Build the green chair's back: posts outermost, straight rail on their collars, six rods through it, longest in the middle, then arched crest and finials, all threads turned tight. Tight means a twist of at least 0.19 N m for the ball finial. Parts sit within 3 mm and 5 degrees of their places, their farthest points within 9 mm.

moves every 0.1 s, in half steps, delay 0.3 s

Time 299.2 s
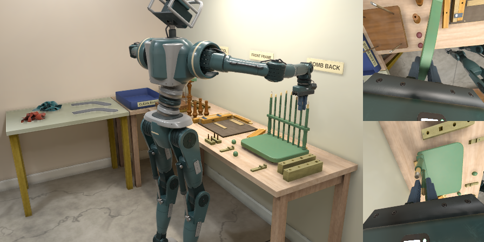C519 R655631671501600499411500454015e602570617 L483612842500600500515500401019e423562798

R494410499500494500513
R471422487502478501500
R446450473503458504500
R424476459501448503500
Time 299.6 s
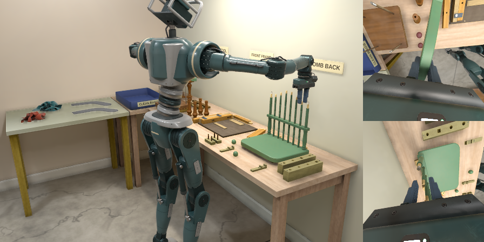C519 R655620671501600499412501453033e602567616 L483612842500600500515500401019e423562798

R411496454502446501500
R404514459500444500500
R403530468500442500500
R408550480499442502500
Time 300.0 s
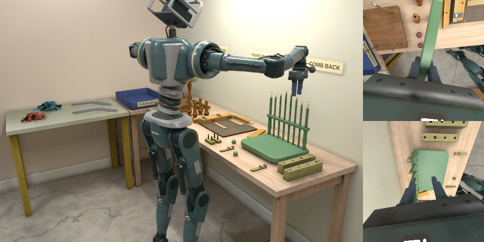C519 R642610664500600500429500429041e598563606 L483612842500600500515500401019e423562798

R413564492499444502500
R419570499499444502500
R419572502502446501500
R421574503502446501500
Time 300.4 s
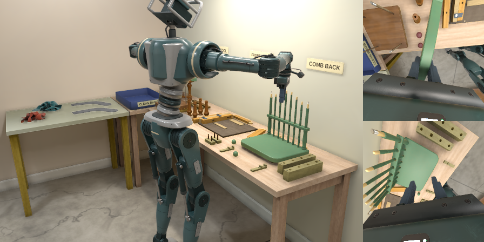C519 R620620659501600500470500405041e588561590 L483612842500600500515500401019e423562798

R421572503500446500500
R422572501500448500500
R422572501500448500500
R422572501499446502500
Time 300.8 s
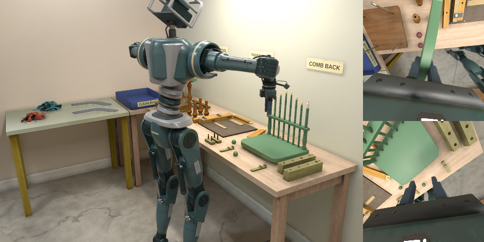C519 R605633659500600500505500400041e586561588 L483612842500600500515500401019e423562798

R421572503499446502500
R421574503500446500500
R421572503500448500500e521536532
R424570502500450500500
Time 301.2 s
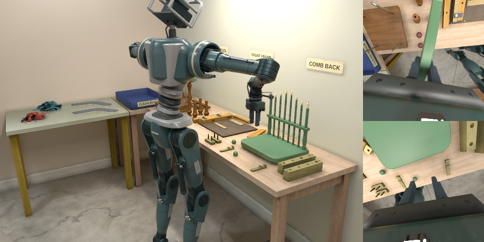C519 R588649660500600500543500410041e587564589 L483612842500600500515500401019e423562798

R431564501500452500500
R441552500500460500500
R462536500500472500500
R479518500500486500500
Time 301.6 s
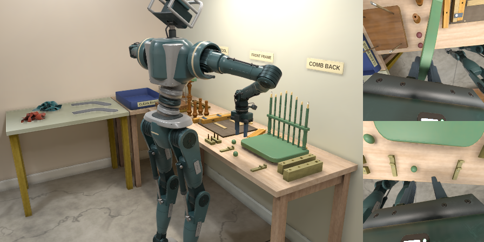C519 R569665661500600500577500436041e592574598 L483612842500600500515500401019e423562798

hold
hold
hold
R507516513
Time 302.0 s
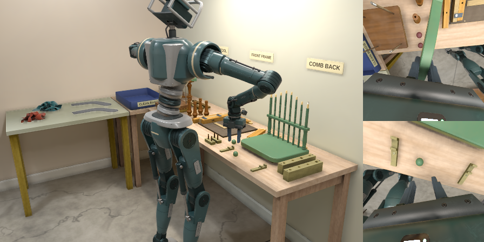C519 R564670661500600500585500447041e593579601 L483612842500600500515500401019e423562798

R512536525
R513556534
R515564535500502500500
R511560526
R505546512
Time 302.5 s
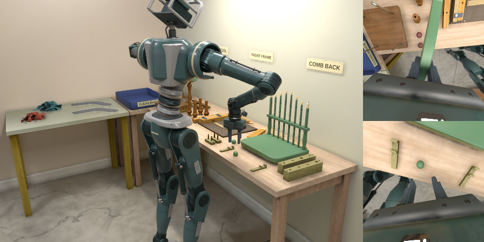C519 R565674663500600500585500447041e594581604 L483612842500600500515500401019e423562798

R501524503
R500508500
hold
hold
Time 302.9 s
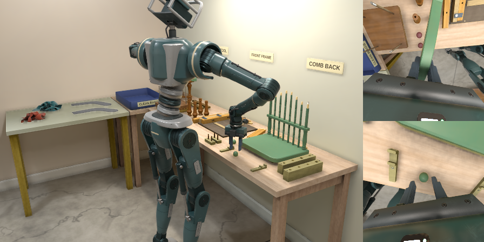C519 R567686669500600500584500446041e594590611 L483612842500600500515500401019e423562798

R501510498e502502508
R499520497
R500522500
R499520497
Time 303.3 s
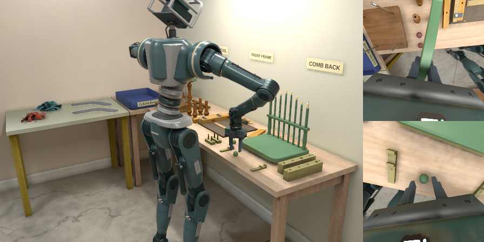C519 R567687669500600500584500446041e594590612 L483612842500600500515500401019e423562798

R501514498
R500508500
hold
hold
